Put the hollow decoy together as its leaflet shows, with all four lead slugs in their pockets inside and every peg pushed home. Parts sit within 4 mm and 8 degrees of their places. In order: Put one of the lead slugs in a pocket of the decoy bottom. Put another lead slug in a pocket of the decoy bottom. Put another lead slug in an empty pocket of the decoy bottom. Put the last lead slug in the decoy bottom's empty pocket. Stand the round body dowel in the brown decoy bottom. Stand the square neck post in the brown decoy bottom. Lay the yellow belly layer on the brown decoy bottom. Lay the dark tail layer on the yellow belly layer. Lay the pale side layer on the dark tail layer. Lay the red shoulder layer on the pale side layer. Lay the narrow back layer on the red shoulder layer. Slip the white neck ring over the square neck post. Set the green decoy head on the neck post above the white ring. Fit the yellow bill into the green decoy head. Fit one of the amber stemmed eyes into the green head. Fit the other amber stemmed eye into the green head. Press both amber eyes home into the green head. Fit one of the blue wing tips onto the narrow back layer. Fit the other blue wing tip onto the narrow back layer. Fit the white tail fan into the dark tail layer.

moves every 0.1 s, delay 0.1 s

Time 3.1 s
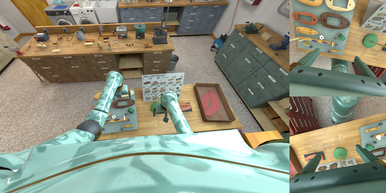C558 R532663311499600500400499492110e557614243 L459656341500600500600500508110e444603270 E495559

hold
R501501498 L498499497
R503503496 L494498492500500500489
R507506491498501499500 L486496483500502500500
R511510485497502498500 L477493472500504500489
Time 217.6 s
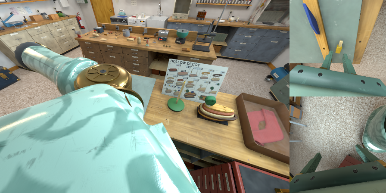C548 R526690148474589463476531592110e480602156 L413650376479597514444500417032e413539326 E569548

L500500499500500500500
hold
hold
hold
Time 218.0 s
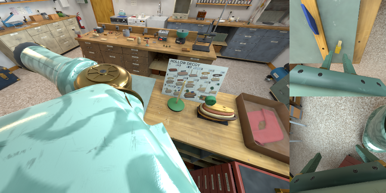C548 R526690148475589463476531592110e480602156 L413650376479597514444500417032e413539325 E569548

L500506501
L500512502
L500516502
L500516500
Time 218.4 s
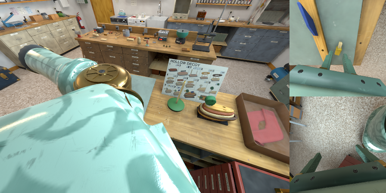C548 R526690148474589463476531592110e480602156 L413653376479597514444500417032e413541326 E569548

L500511500
L500505500
L500502500
hold
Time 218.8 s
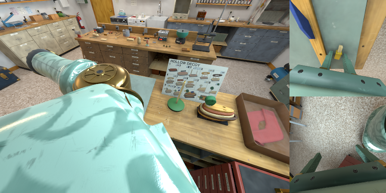C548 R526690148475589463476531592110e480602156 L413657376479597514444500417032e414545328 E569548

hold
L501499500500500500468
hold
hold
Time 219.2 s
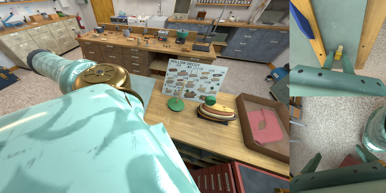C548 R526690148474589463476531592110e480602156 L413657377479597514444500417017e414545328 E569548

hold
hold
L500500499
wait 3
L500493500e498495497
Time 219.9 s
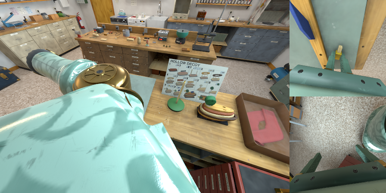C548 R526690148474589463476531592110e480602156 L413657376479597514444500417017e414545328 E569548

L500483500e496489495
L502469499e495476493
L507456498e495464490
L515446495e499455492
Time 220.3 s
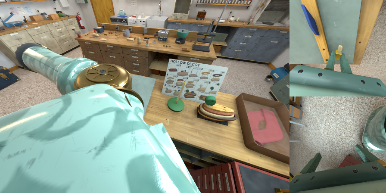C548 R527690148475589463476531592110e480602156 L414648376479597514444500417017e413539326 E569548

L525444491500499500500e507446497
L538450487500498500500e516446505
L548460483499497500500
L553472481499497500500
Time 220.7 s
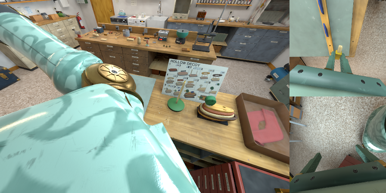C548 R526690148475589463476531592110e480602156 L426626372479597514446500416017e415518324 E569548

L556480480e512486509
L558485480500498499500e512494513
L558486481500497499500e514498518
L559486482500497500500e517502524
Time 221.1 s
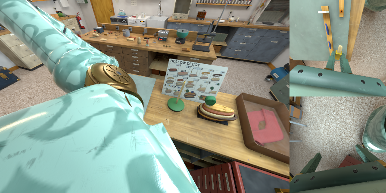C548 R526690148475589463476531592110e480602156 L449617363478597513449500414017e421510328 E569548

L560486484500498500500e521506529
L560487485500498500500e525510532
L561486487500497500500e528515534
L562486488500497499500e533521535
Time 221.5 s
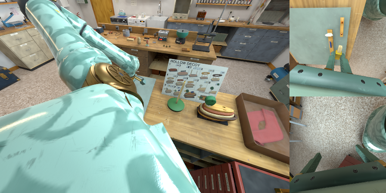C548 R526690148475589463476531592110e480602156 L475611356477597512452500412017e430512340 E569548

L562486490499498499500e534527534
L561486491499498500500e538536534
L560486493500497500500
L558487495
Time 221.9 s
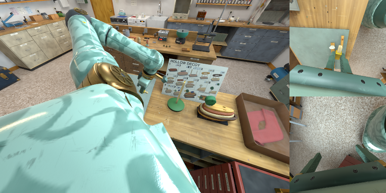C548 R526690148474589463476531592110e480602156 L497605353477597511455499411017e444523354 E569548

L555488496500498499500
L553488498500497499500
L554488499
L558487500500498500500e560528505
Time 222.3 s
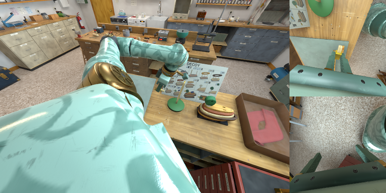C548 R527690148475589463476531592110e481602156 L524599351477597510459499409017e463544363 E569548

L563486501501498500500e565507502
L565485503501497500500e563491499
L564485504e561483494
L561487505500498499500e555479490
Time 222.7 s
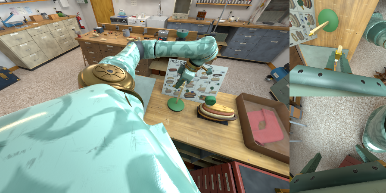C548 R526690148474589463476531592110e480602156 L550593351475596509462499407017e490549364 E569548

L559491506501498499500e553483485
L557502507501497499500
L553514507
L543528505500498499500
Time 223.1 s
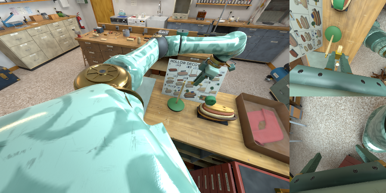C548 R526690148474589463476531592110e480602156 L575591354475596508465499406017e514543357 E569548

L532538503501498499500
L520540502
L513538501501499499500
L508535501
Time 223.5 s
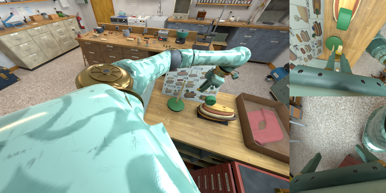C548 R526690148474589463476531592110e480602156 L587606355475596508467500405017e528552347 E569548

L505533501
L502529501
L501523501e502515493
L501516501
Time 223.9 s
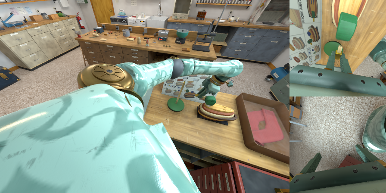C548 R526690148474589463476531592110e480602156 L590619355475596508468500405017e531559343 E569548

L501512500
L500507500
hold
hold
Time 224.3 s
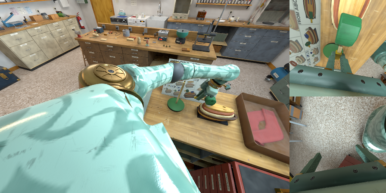C548 R526690148474589463476531592110e480602156 L590623355475597508468500405017e532562341 E569548

L500500500500499500500
hold
hold
hold
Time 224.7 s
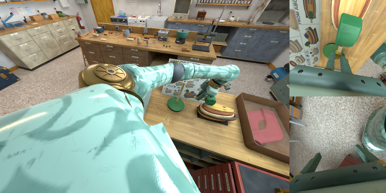C548 R526690148474589463476531592110e480602156 L590624355475597508469500405017e532563340 E569548

L503498498500500499500
L505497497500501498500
L505498497500501498500
L503499499
L502500500
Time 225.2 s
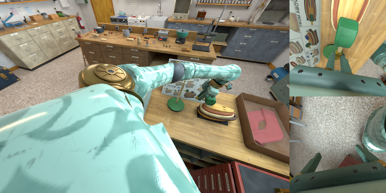C548 R526690148474589463476531592110e480602156 L592623354477597508468501405017e533562340 E569548

L502500500
L501499499
hold
hold
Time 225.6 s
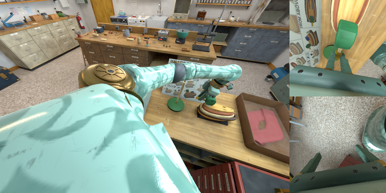C548 R526690148474589463476531592110e480602156 L593623354477597508468501405017e533562339 E569548

L500500499
L500501499
L501501500
hold
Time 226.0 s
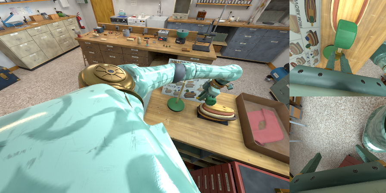C548 R526690148474589463476531592110e480602156 L593623354477597508468501405017e533562339 E569548

L501499500
L501499499
L502499499
hold
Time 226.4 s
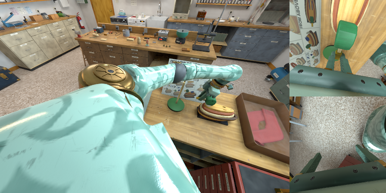C548 R526690148474589463476531592110e480602156 L593623354477597508468501405017e534562339 E569548

hold
hold
hold
hold
L506499497
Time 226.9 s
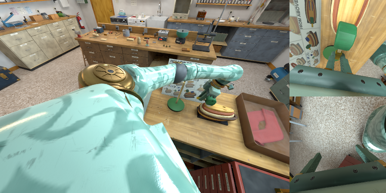C548 R526690148474589463476531592110e480602156 L594623353477597508468501405017e535562338 E569548

L511499495499501499500
L510499495
L506499497
L503499499
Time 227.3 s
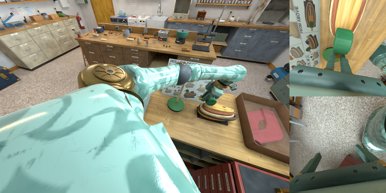C548 R526690148474589463476531592110e480602156 L597623352478597508467500406017e538561335 E569548

hold
hold
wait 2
L501499500
L503499499
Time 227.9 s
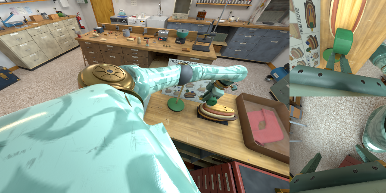C548 R526690148474589463476531592110e480602156 L598623352478597508467500406017e539561334 E569548

L504499498
hold
hold
hold
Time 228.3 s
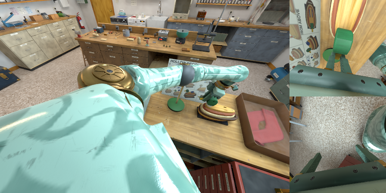C548 R526690148474589463476531592110e480602156 L598623352478597508467500406017e540560333 E569548

hold
hold
L501500499500499498500
L502500499499499497500
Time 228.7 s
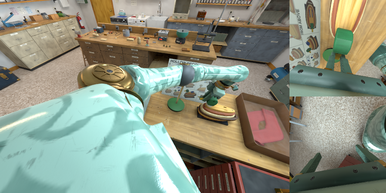C548 R526690148474589463476531592110e480602156 L598623352478597508467500406017e540560333 E569548

L502500499498499497500
L502499498498499496500
L503499498
hold
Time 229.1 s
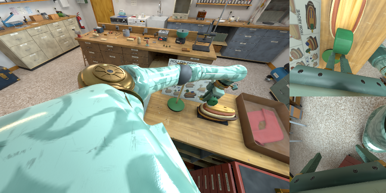C548 R526690148474589463476531592110e480602156 L599623351481598506469500405017e538561335 E569548

hold
hold
L502499498
hold
L502499498499500498500
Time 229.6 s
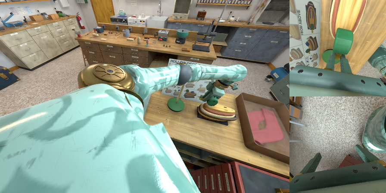C548 R526690148475589463476531592110e480602156 L599623351481598506469500405017e538561335 E569548

hold
hold
L502499498500500500500
L503498498500500502500
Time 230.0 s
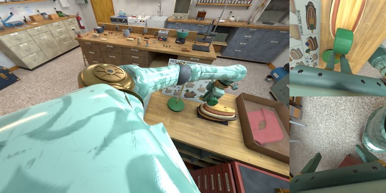C548 R526690148475589463476531592110e480602156 L599623351482598506469500405017e538561335 E569548

L503498498501500503500
L503498499501500503500
L502499499501500502500
hold
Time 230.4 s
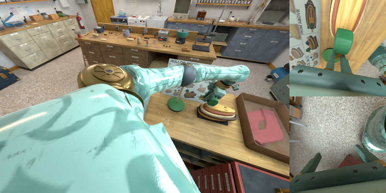C548 R526690148475589463476531592110e480602156 L599622351477597507469500405017e542560331 E569548

hold
hold
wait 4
L502500499
hold
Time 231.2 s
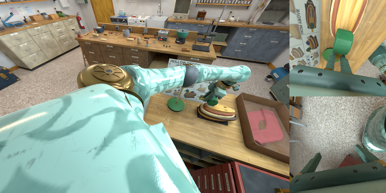C548 R526690148475589463476531592110e480602156 L599622351476597508469500405017e543560330 E569548

L502500498
L503500498
L503500498499500499500
hold
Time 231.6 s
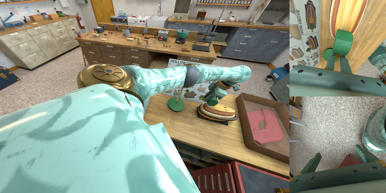C548 R526690148475589463476531592110e480602156 L600622351476597508469500405017e544559329 E569548

L503500499500500499500
hold
hold
hold
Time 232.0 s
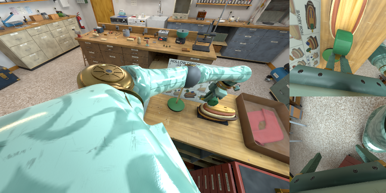C548 R527690148475589463476531592110e480602156 L600622351476597508469500405017e544559328 E569548

L500500500500500500500
hold
hold
hold
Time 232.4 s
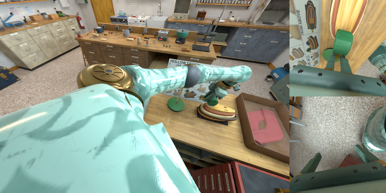C548 R526690148475589463476531592110e480602156 L600622351476597508469500405017e544559328 E569548

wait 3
L501501500499500498500
L500501500499500496500
L499502500499500495500
L498502500498500495500
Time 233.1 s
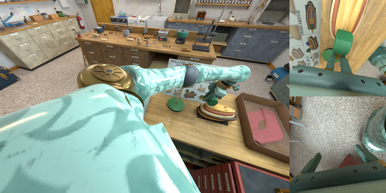C548 R526690148474589463476531592110e480602156 L600623351478597508469500405017e542560331 E569548

L497502500498500496500
L497501500498500496500
L497501501
L497501501499500498500
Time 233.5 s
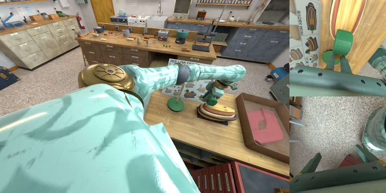C548 R526690148474589463476531592110e480602156 L599623351483598506469501405017e536562337 E569548

L498500500500500499500
L499500500501499501500
hold
L500499500500500501500
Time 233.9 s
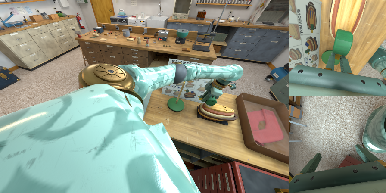C548 R526690148474589463476531592110e480602156 L598624352485599505469500405017e535563338 E569548

hold
hold
hold
L500500500500500500510
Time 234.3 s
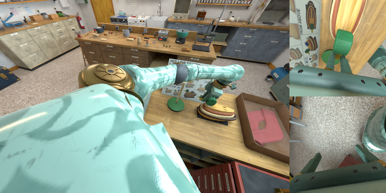C548 R526690148474589463476531592110e480602156 L598623352484598505469500405017e535562337 E569548

L500500500500500500509
hold
hold
L499498500
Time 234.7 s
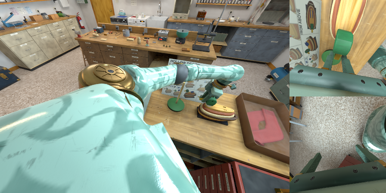C548 R526690148474589463476531592110e480602156 L598624352484598505469500405026e535562337 E569548

L499491500
L498484499
L491480496501500502500
L479483492501500504497
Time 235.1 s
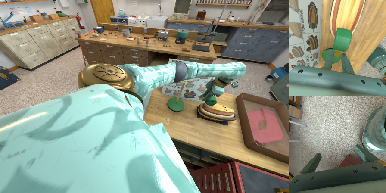C548 R526690148474589463476531592110e480602156 L597619351483598506469500405026e534561339 E569548

L462494486502500508500
L447506480504499513500
L438514478505499516500
L435517479504499517500
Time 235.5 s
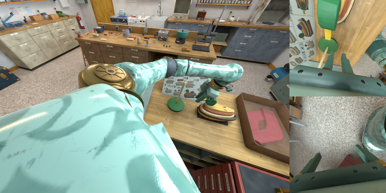C548 R526690148474589463476531592110e480602156 L580618345471595511469502405023e525561347 E569548

L432518482504499518500
L430518486504499519500
L429517490504499519500
L429517495505498518500
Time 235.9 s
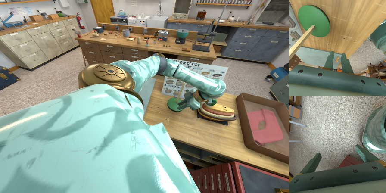C548 R526690148474589463476531592110e480602156 L551626338448584517470501405023e515560354 E569548

L428517500505498518500
L428517505504499518500e475508507
L430517510504499518500e474510506
L431517514505499518500e475509505
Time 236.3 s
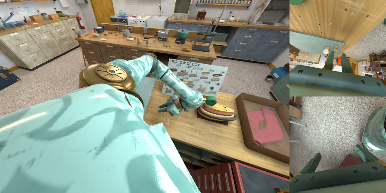C548 R526690148474589463476531592110e480602156 L521633339429567521471500404023e505561357 E569548

L435515517505499517500e476508504
L441514518504499515500e477509502
L453513516503499511500
L465512512502500507500
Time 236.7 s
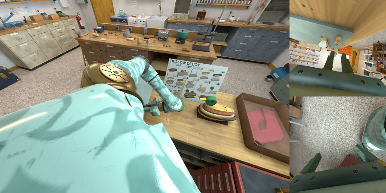C548 R526690148474589463476531592110e480602156 L494640346415547524473500404023e495565359 E569548

L479511507
L489509503500500501500
L495505501
L498502501
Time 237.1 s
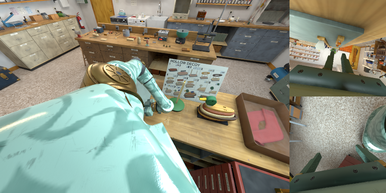C548 R526690148474589463476531592110e480602156 L486644349413543524473500404023e490568359 E569548

hold
hold
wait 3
L499505501
L498511502499501499500
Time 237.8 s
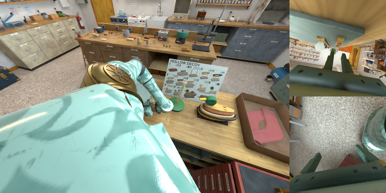C548 R526690148474589463476531592110e480602156 L486645349413543524473500404023e490568359 E569548

L498516502
L499516501
L500512499500500500500
L500506499
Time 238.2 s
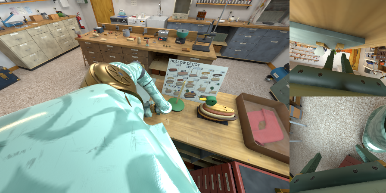C548 R526690148474589463476531592110e480602156 L485651350413544524472499404023e490572357 E569548

L500502500
hold
hold
L500500500500500500477
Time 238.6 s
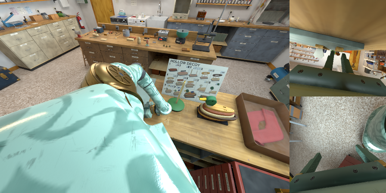C548 R526690148474589463476531592110e480602156 L485652350413544524472499404023e490573356 E569548

hold
hold
hold
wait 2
L500492499
